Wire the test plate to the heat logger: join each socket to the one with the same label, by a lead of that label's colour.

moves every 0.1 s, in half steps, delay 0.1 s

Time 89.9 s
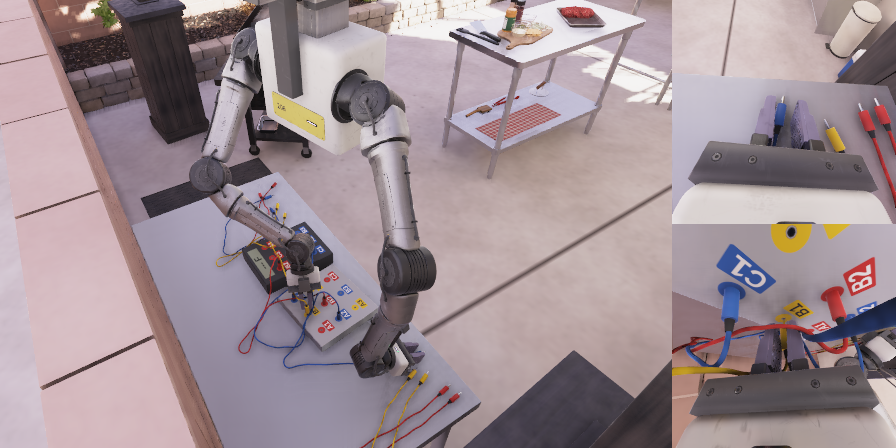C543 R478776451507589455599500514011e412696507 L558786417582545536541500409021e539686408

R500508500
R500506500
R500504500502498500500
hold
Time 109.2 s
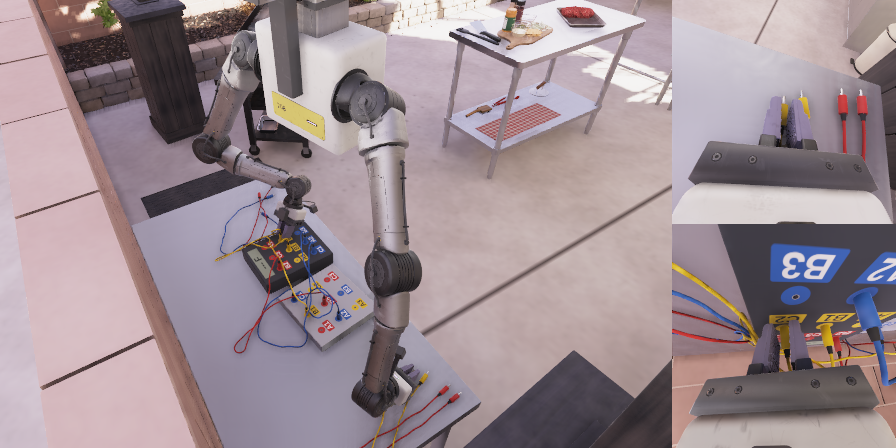C543 R454775525467586461576500435025e396711571 L552786403567545558566500424011e533694414

hold
hold
hold
R506482508 L500486502498500502500
R512462516504500498518 L498468504498502504500
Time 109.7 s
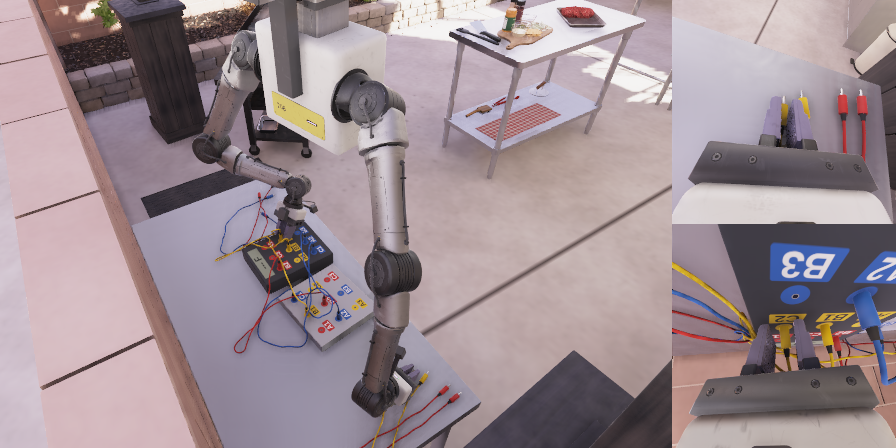C543 R455773526467586461576500435026e397712572 L552785403567546558565500424011e535691412

R514450522510500492500e488492508 L498452506494502510500e553420449
R510446524514498488500e482490506 L494444512492502516500
R506450524522498484500e480486508 L490440518488504522500
R506454526528498480500e478484508 L488438524484504526500
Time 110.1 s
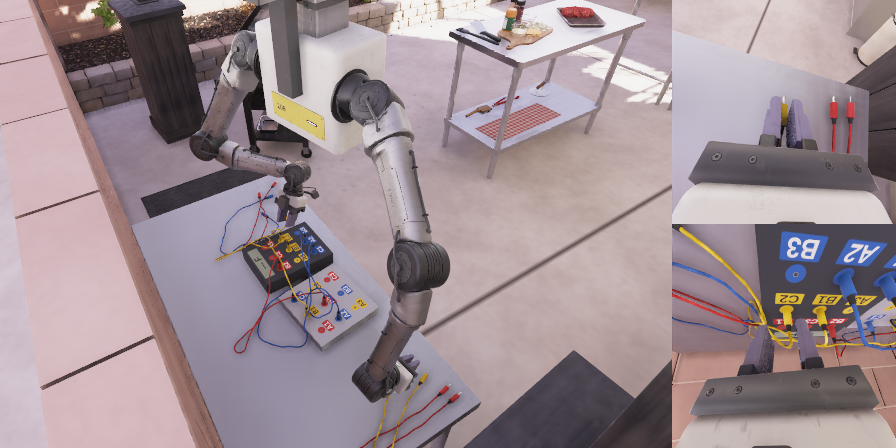C543 R457762531475592471577501436039e393709574 L551773406563557552563502422011e549672402

R502456526528498478500e474482506 L488438524484504530500
R500458524528498478500e474482504 L486440526484506532500
R500464528530498478500e476480506 L484442528482506532500
R498472532530498478500e474478510 L484444528482506532500
